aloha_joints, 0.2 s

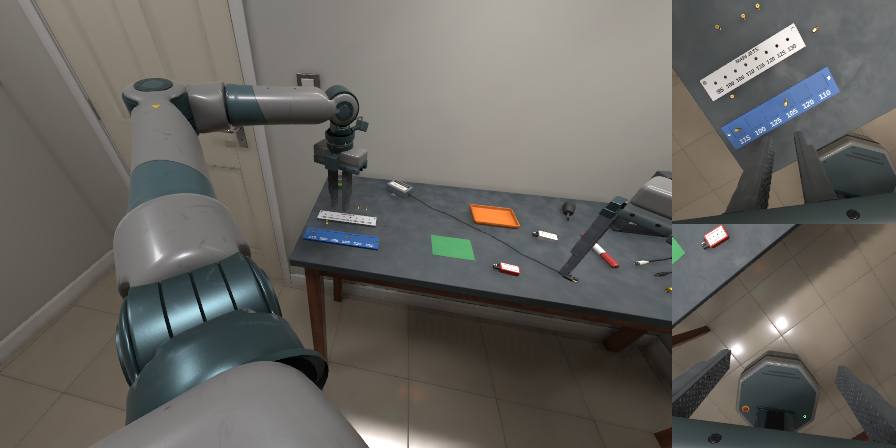R joints 110 11 -95 90 -70 89 -102, 574 40 251, 0 0 -100, 0 -100 0, 128. L joints -5 99 4 110 99 -86 44, 439 576 150, 0 -1 -100, 40 -92 1, 26. Torso joints 698. Camera 101 75 583, 42 64 -64, 84 -54 0
[-0.080, 1.725, 0.069, 1.914, 1.721, -1.499, 0.761, 0.20, 1.922, 0.184, -1.659, 1.570, -1.227, 1.550, -1.774, 1.00, 0.698]

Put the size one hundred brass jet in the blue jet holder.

[-0.145, 1.668, 0.035, 1.758, 1.645, -1.442, 0.786, 0.20, 1.922, 0.184, -1.659, 1.570, -1.227, 1.550, -1.775, 1.00, 0.698]
